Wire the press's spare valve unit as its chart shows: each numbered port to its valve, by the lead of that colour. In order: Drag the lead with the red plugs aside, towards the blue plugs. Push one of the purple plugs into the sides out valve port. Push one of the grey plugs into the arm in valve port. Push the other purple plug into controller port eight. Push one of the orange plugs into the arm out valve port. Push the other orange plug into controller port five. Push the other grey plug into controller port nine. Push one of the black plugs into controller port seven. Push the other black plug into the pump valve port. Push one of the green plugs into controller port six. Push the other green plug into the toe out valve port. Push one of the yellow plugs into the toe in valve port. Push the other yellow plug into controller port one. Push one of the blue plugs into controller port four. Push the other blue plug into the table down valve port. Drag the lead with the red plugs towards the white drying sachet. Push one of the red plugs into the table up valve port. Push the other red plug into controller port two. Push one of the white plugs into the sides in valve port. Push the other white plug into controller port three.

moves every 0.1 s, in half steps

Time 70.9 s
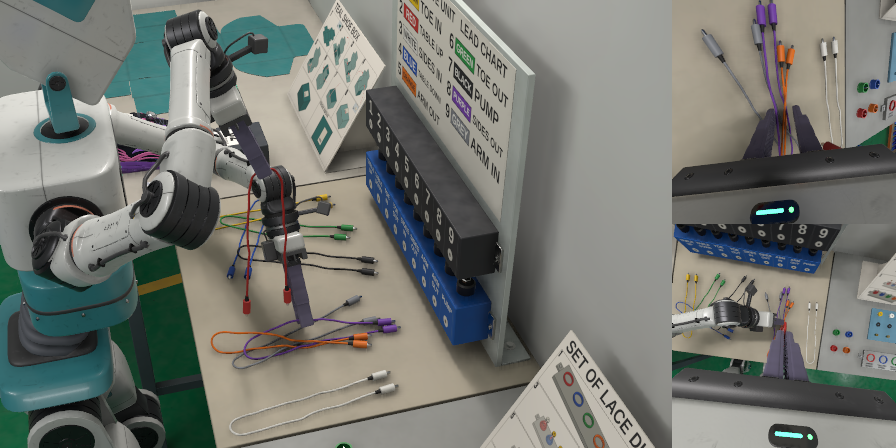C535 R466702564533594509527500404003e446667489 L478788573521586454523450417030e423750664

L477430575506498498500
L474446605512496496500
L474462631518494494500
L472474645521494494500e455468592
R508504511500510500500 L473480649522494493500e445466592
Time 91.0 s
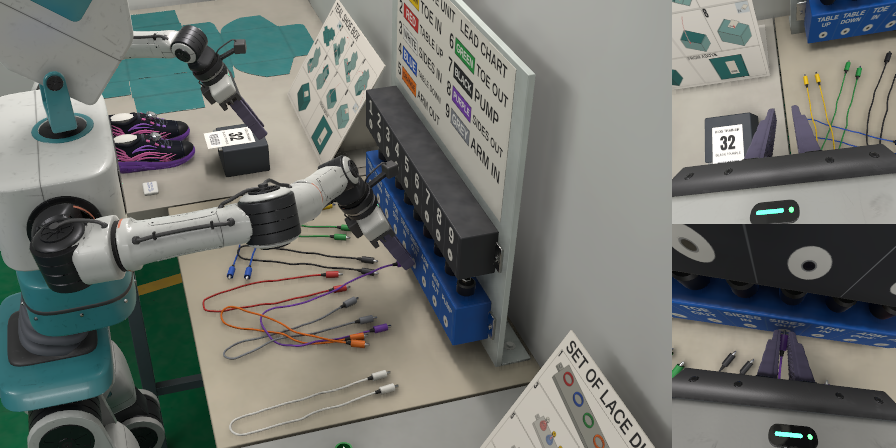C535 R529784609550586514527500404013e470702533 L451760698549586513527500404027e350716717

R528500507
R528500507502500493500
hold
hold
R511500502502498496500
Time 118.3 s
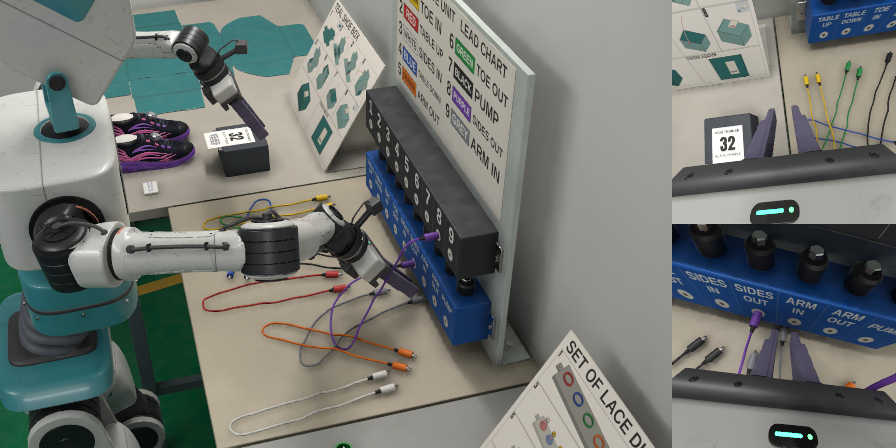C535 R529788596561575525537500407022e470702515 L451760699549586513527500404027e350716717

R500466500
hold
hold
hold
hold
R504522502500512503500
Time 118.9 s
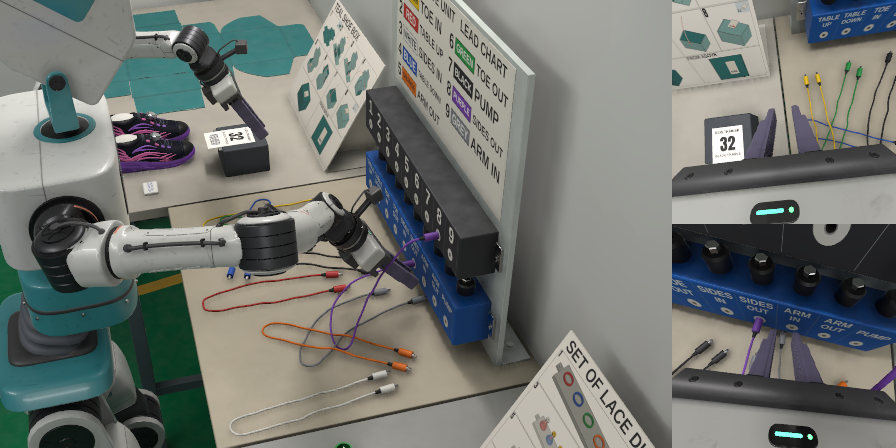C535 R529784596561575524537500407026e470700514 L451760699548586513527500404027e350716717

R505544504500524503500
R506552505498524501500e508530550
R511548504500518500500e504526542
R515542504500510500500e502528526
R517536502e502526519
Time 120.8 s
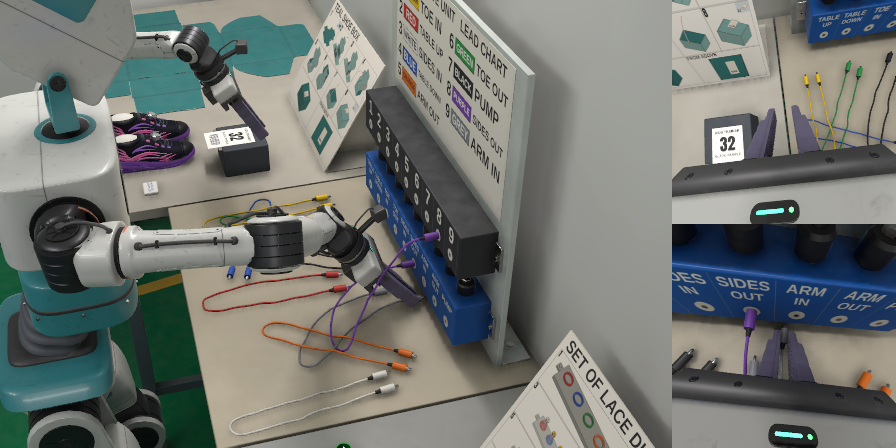C535 R530796596563576513520500402013e471708525 L452760699548586513527500404027e350716717

R441452485
R438446484
R448430487
R463410491
R481392495498498501500
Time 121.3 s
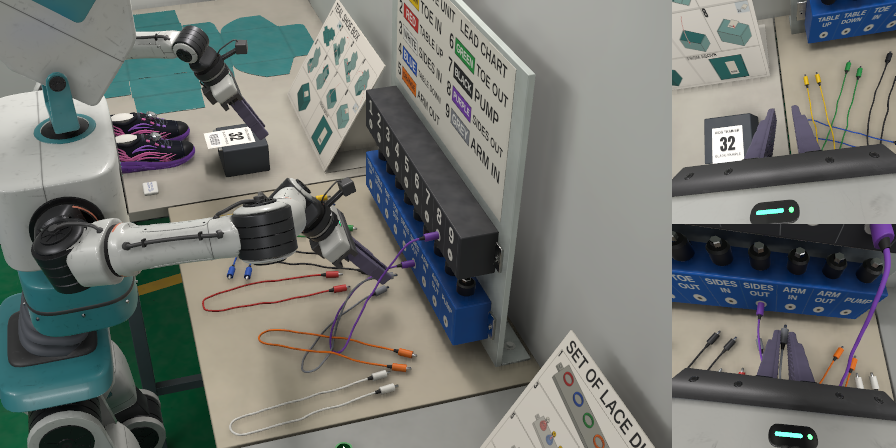C535 R516776593563576513521500402013e469696516 L451760699549586513527500404027e350716717

R494384499498496501500
R494382499501496502500
R485396494500496500500e475444474
R461466482500496500500
R445540474500496500500
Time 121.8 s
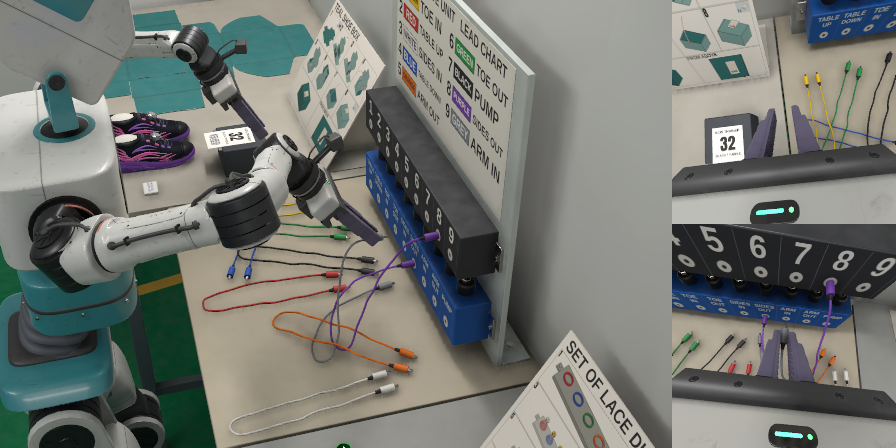C535 R511754591562577516525500403013e464682508 L451760699549586513527499404027e350716717

R473574481
R512570493500498500500
R542546506
R561520514
R566508518
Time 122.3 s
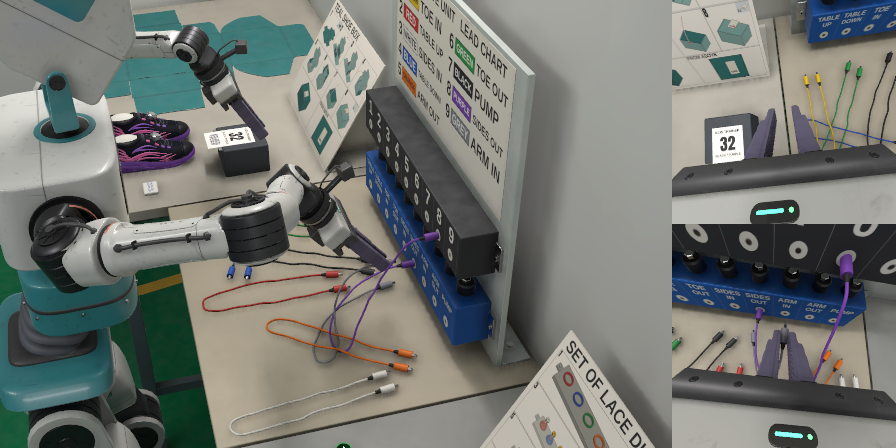C535 R518769590562577517526500403013e467690509 L451760699548586513527500404027e350716717

R562506516
R547518512
R532534509e507516520
R516546505
R506548501
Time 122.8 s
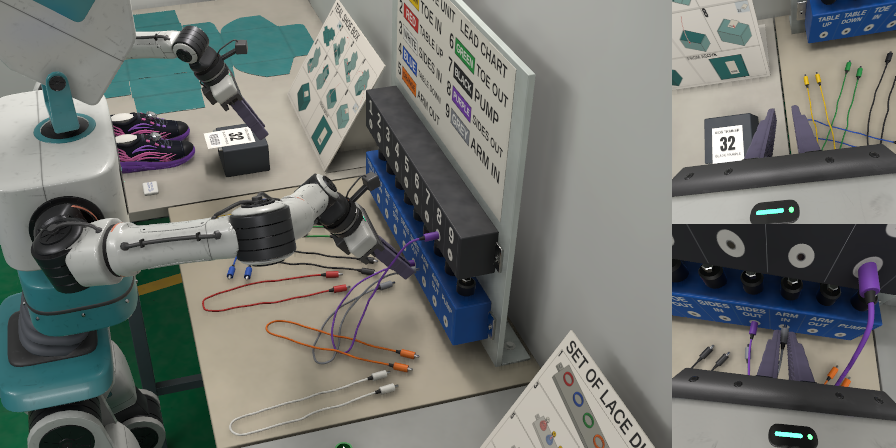C535 R527778593562577517526500403013e469695514 L451760699548586513527500404027e350716717

R500546500
R500540500
R500524500
hold
hold
hold
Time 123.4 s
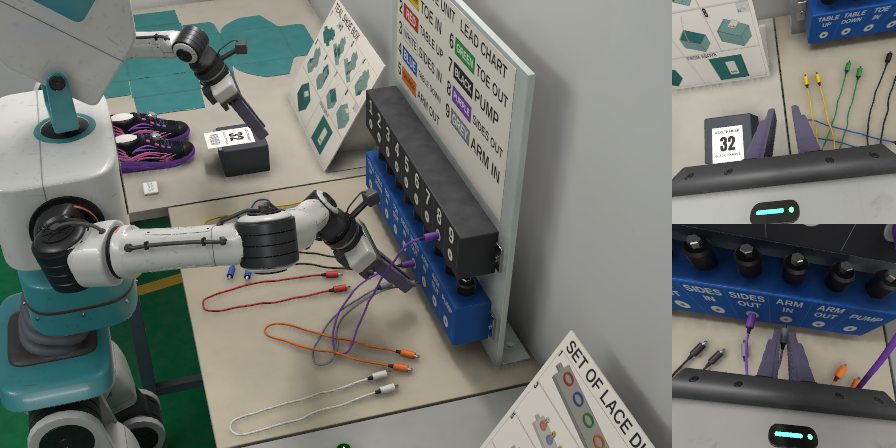C535 R527785593562576517526500404013e470700516 L452760699549586513527500404027e350716717

R500500500
hold
R504498502500500497500
R510498503
R515500504
R519500505500500497500
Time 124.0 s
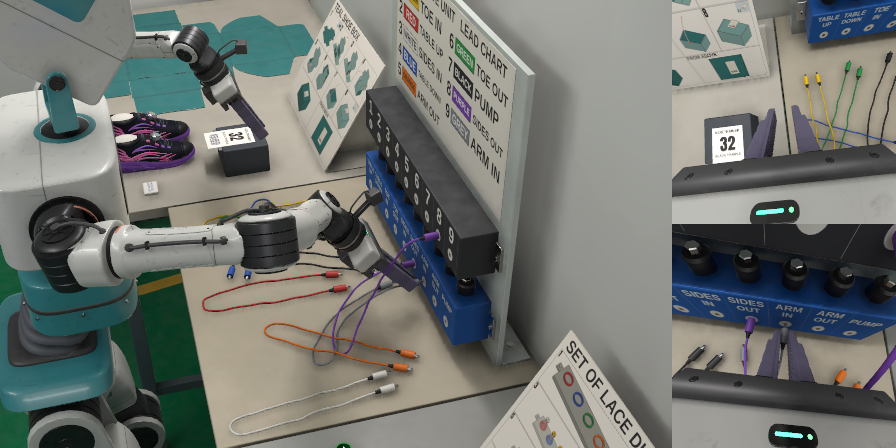C535 R530784593563576517526500403013e470700516 L451760699548586513527500404027e350716717

R521500504502500496500
R524498505502500496500
R528498507
R528498507501500494500
R526498505
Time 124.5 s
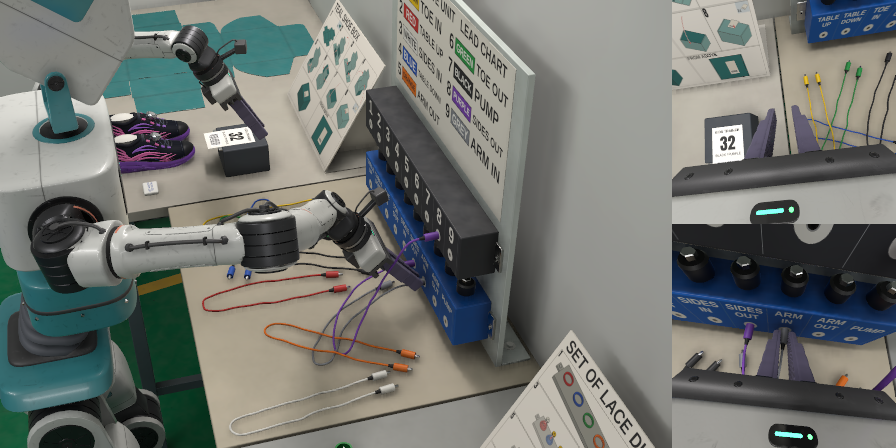C535 R532785594564575517526500403013e470701518 L451760699549586513527500404027e350716717

hold
hold
hold
R508498501500500497500
R499498498500500500500
R496498498
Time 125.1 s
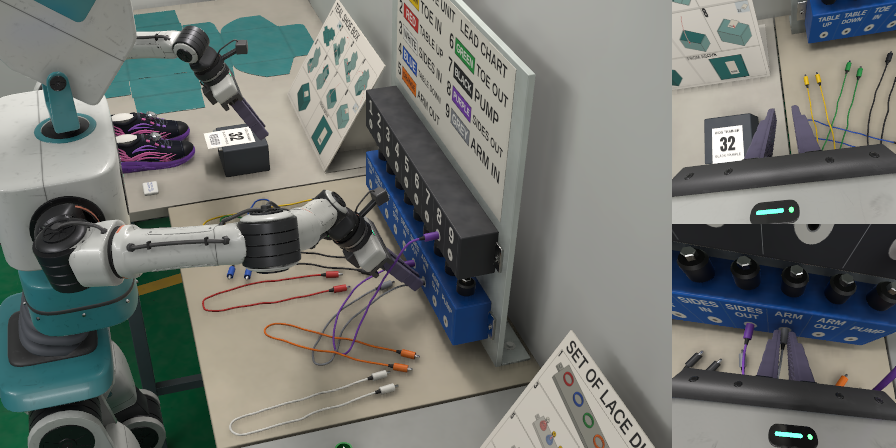C535 R532784594563575517526500404013e471701518 L452760699548586513527500404027e350716717

R496500498500500500500
hold
hold
R496500498500500500513
hold
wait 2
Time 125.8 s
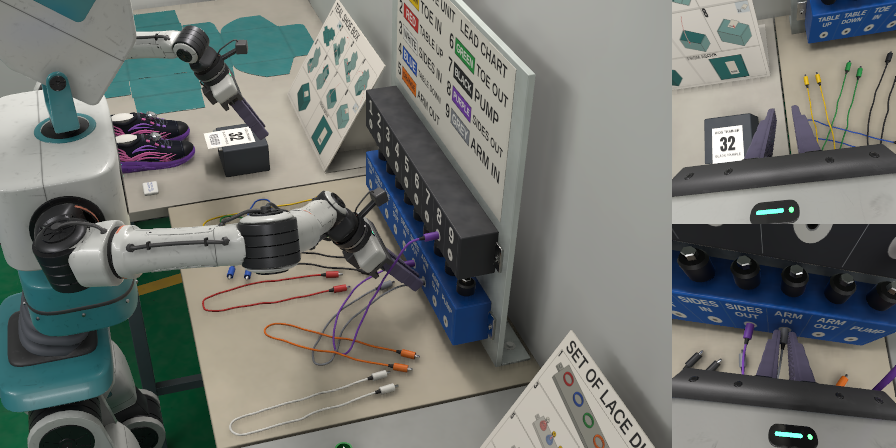C535 R532785594564575518527500404024e470701517 L452760699548586513527500404027e350716717

hold
hold
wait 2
R475480494
R448462487
R420462478
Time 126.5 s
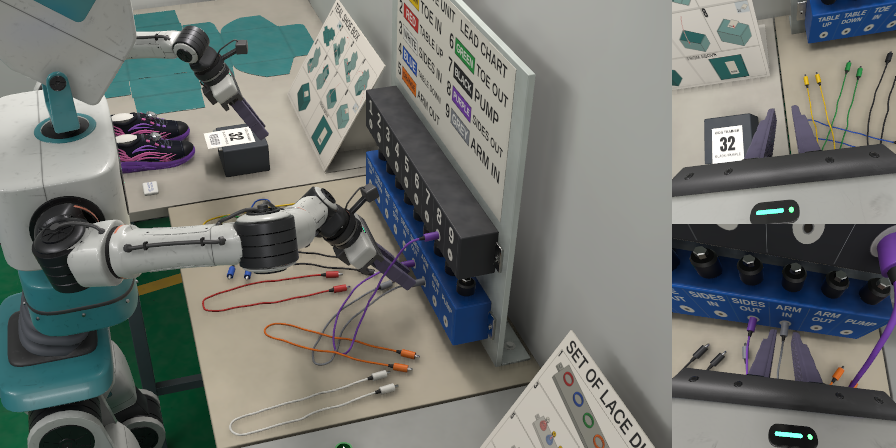C535 R526780592564575518527500404026e470698514 L452760699548586513527500404027e350716717

R399472473e487470467
R387474470e486468468
R392470467498504501500
R447450457500514503500
R512428446500526503500
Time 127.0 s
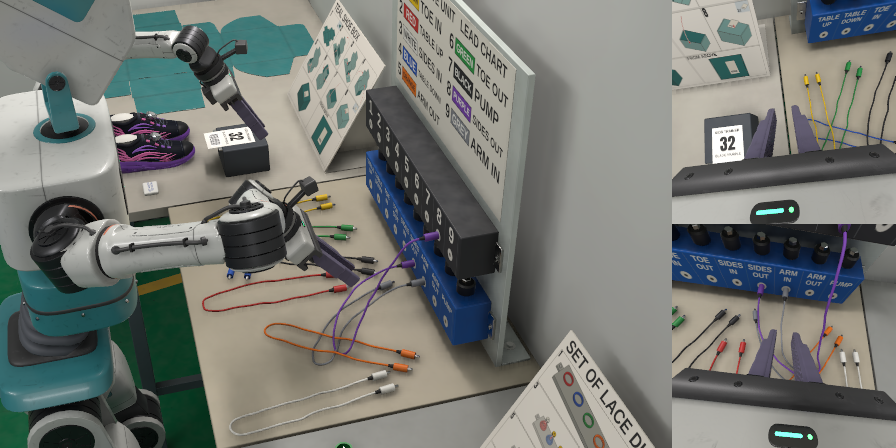C535 R501770583564575515522501403026e466690504 L451760699549586513527499404027e350716717

R555422433498530501500
R573430427498532501500
R579456425500538503500
R574490429498542501500
R548550451498540501500e519518531
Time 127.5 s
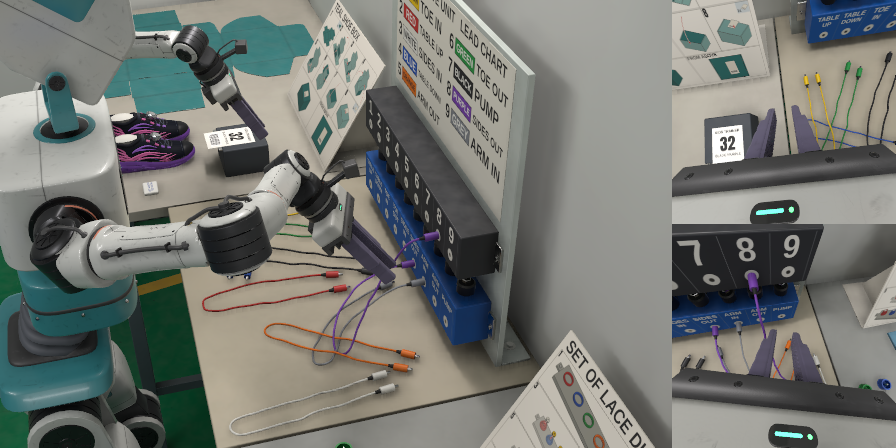C535 R520756564564576493489500401026e462685498 L451760699549586513527500404027e350716717

R517602477500534500500
R501620492499530498500
R498616497499524498500
R497594500500514500500
R497568500
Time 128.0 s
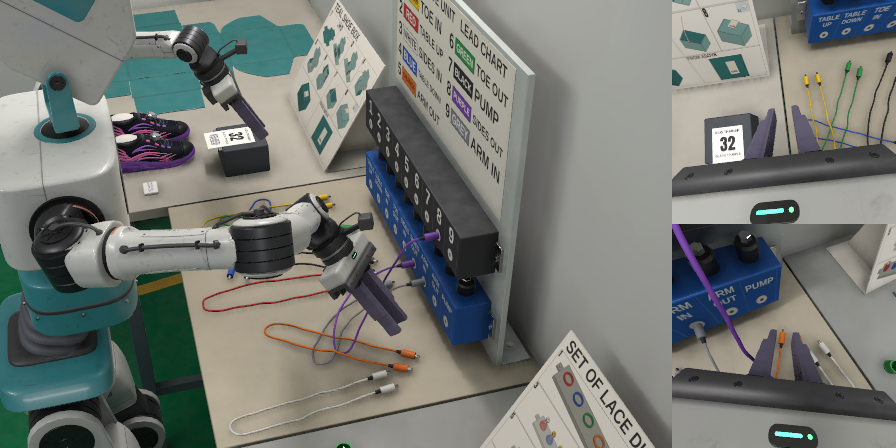C535 R522785561560577476464499407026e469699511 L452760699548586513527500404027e350716717

R497536500
R500512500502500499500
hold
hold
R508518497500498500500
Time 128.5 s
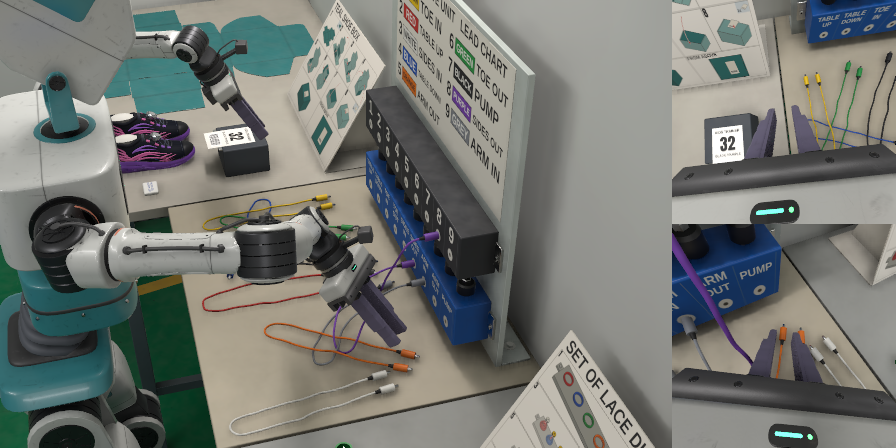C535 R522790561560577477464500407026e470701512 L451760699549586513527500404027e350716717

R518536494
R521542491500498500500
R518536491
R512520496
hold
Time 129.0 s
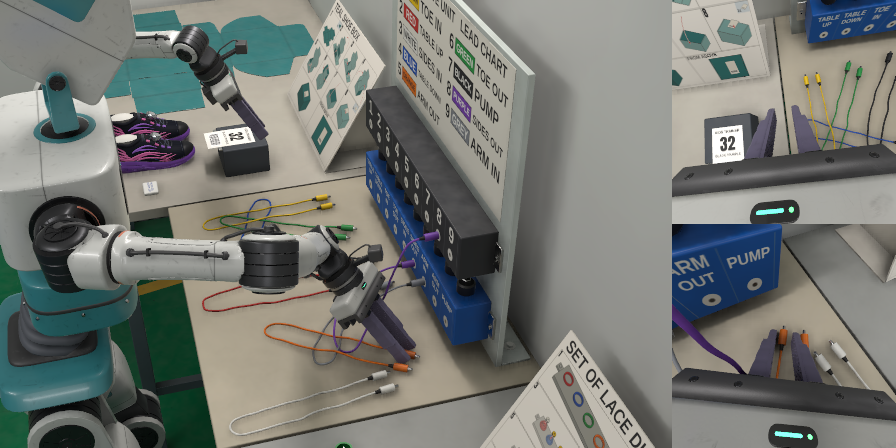C535 R526798559560577477465500406025e470707512 L451760699548586513527500404027e350716717

hold
R500502500
R500502500500500500474
hold
hold
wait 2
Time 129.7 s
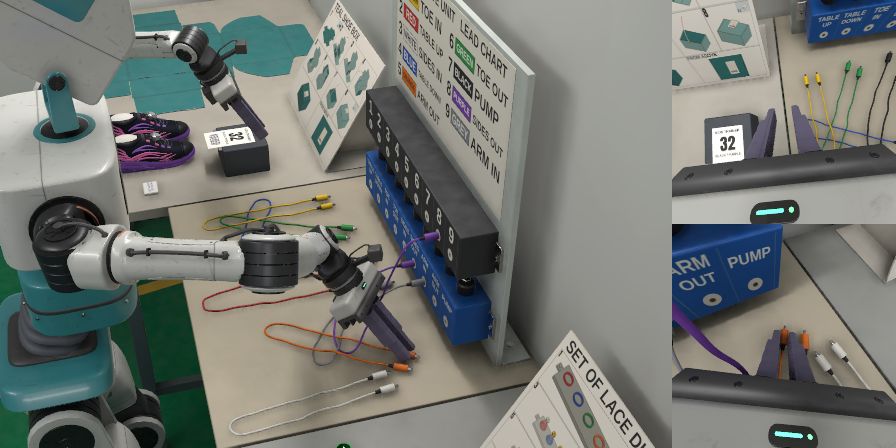C535 R526798559560576477465500406013e470707512 L451760699549586513527500404027e350716717

hold
hold
hold
R486474498
R472446493500498500500
R471420492500494500500e485444464
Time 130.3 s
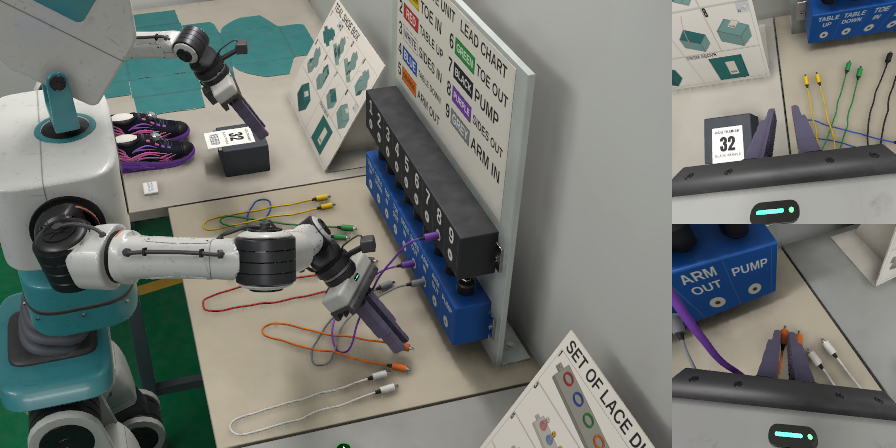C535 R522790558561576479466500406012e470703509 L452760699548586513527500404027e350716717

R476404495498488501500
R487390500498476501500
R495384506500466500500
R486390518500458500500
R468412534498450501500
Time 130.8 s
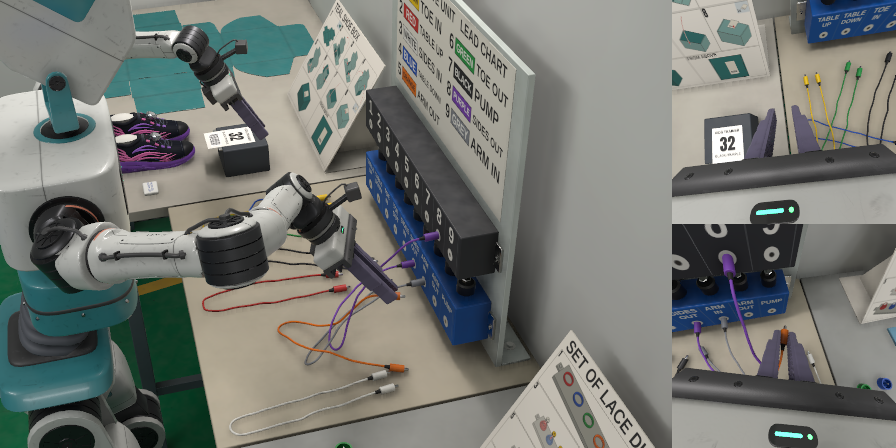C535 R518761561564576498497500400012e461687493 L451760699549586513527500404027e350716717

R446474551500452500500
R438536560500460500500e503508500
R479556551500470500500
R529546538501480502500
R558528526
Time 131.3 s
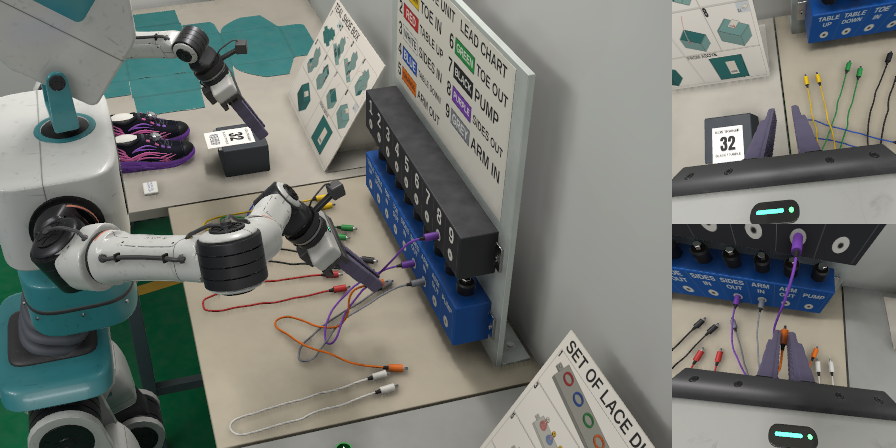C535 R513768573562577517526500403012e461689492 L451760699548586513527500404027e350716717

R567512519500498500500
R569504518
R566506518
R552520513
R536534508
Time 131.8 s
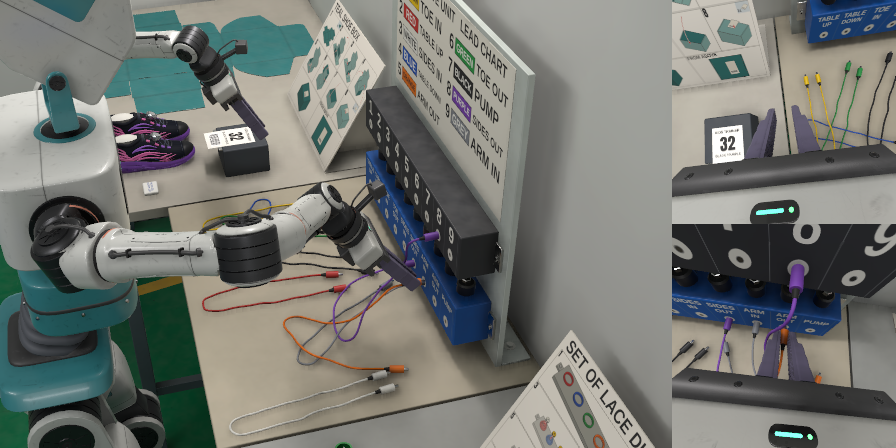C535 R530772578562577517526500404012e465692500 L451760699548586513527500404027e350716717

R518544504e511518517
R506548501
R500548500
R500544500
R500526500
